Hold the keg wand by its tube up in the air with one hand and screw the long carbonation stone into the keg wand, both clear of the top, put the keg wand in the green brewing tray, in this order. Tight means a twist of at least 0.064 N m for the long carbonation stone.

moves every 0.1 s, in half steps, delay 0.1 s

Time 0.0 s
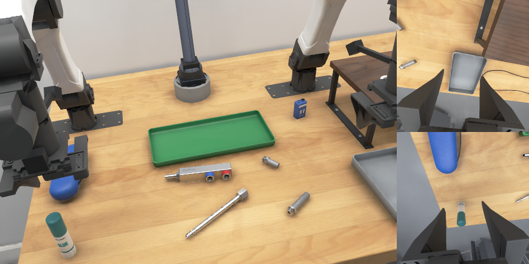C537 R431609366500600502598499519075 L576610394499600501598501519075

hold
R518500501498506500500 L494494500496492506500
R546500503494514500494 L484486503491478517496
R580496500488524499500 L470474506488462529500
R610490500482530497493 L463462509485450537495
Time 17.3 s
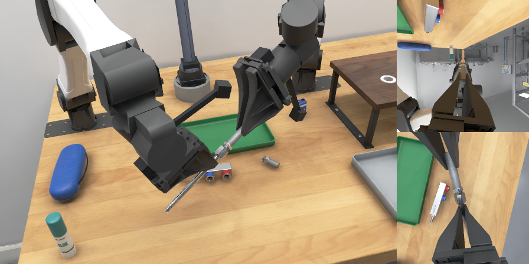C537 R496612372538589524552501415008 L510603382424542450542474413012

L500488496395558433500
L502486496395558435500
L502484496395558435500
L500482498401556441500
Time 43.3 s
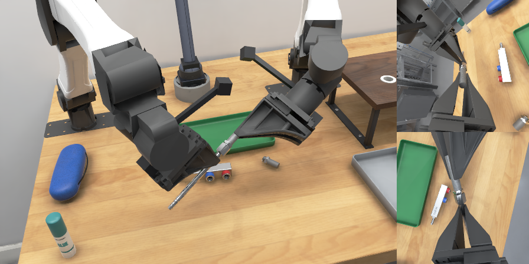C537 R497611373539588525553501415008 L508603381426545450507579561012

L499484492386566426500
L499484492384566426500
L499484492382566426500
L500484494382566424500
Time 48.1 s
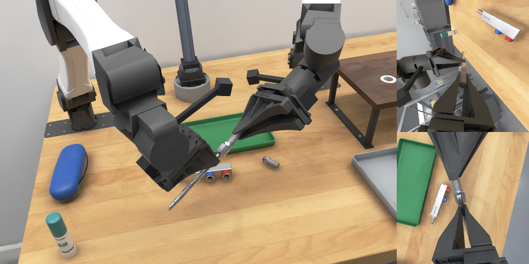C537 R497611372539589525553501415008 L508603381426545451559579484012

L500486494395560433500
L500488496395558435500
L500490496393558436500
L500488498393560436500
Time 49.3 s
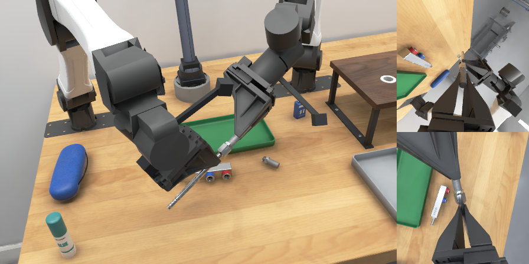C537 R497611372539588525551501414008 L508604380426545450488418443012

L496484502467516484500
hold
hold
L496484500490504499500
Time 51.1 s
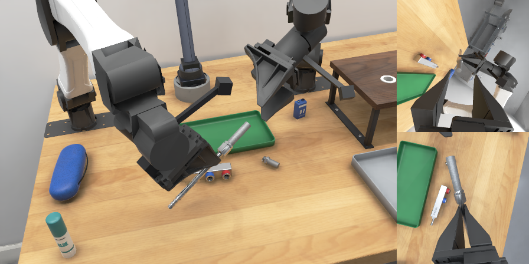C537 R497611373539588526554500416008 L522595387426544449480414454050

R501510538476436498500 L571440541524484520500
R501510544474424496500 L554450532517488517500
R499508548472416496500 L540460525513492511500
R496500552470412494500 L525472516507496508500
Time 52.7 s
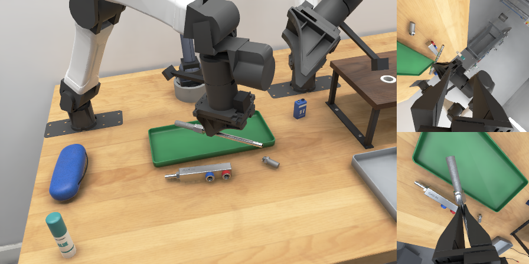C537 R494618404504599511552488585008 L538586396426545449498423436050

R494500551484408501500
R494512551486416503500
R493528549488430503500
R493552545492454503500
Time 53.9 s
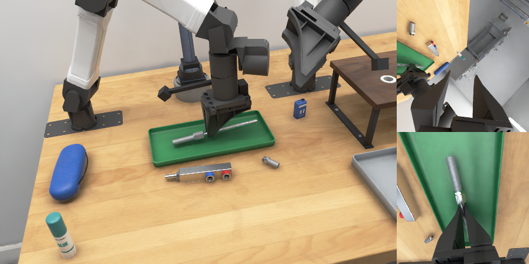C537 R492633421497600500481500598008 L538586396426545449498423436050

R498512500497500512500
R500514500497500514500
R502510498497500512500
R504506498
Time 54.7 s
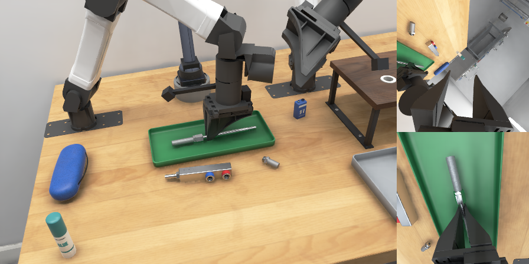C537 R491635421488599498481500598008 L538586396426545449498423436050

R502496500498500500510
R502484500498500498514
R502472500
R502456498496500496512
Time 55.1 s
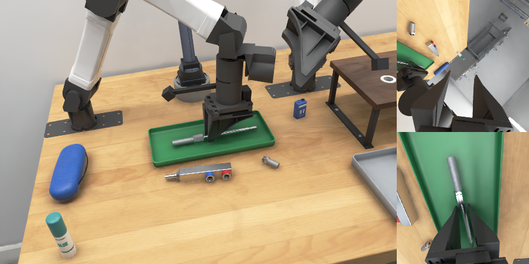C537 R491635421488599498481500598022 L538586396426545449498423436050

R502434494
R497416490498500496500
R473410482
R444414472500498500500
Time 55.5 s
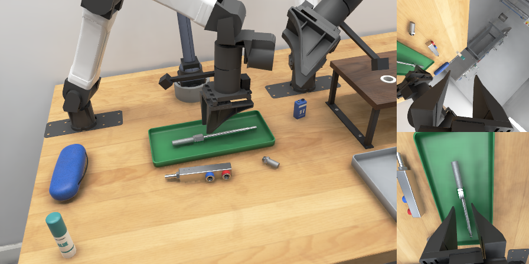C537 R490626420488599497481500598034 L538586396426545449498423436050

R429420461500500500500
R427430461
R431444467
R442456472
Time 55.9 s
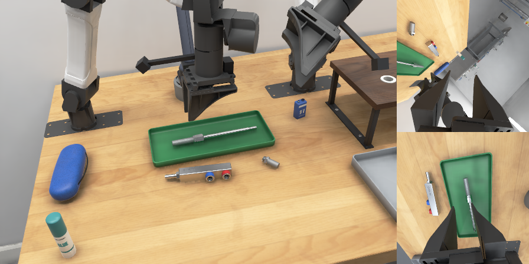C537 R480613414489599498481500598034 L538586396426545449498423436050

R461472481
hold
hold
R490494499
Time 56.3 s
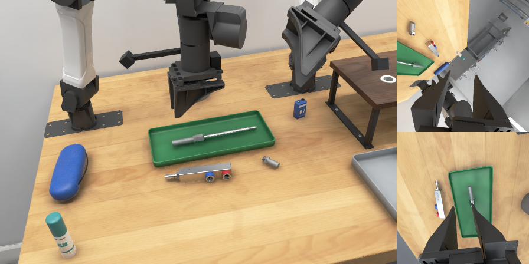C537 R475609412488599498481500598034 L538586396426545449498423436050

hold
hold
hold
hold
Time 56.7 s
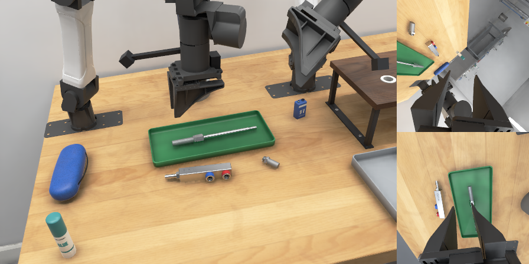C537 R475609412488599498481500598034 L538586396426545449498423436050

hold
hold
hold
hold
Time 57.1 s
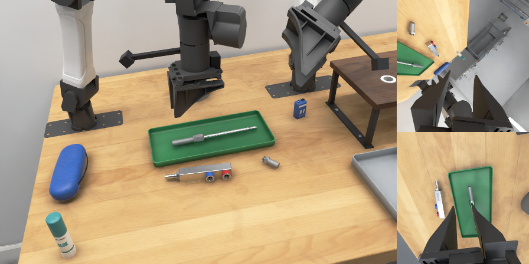C537 R475609412488599498481500598034 L538586396426545449498423436050

done
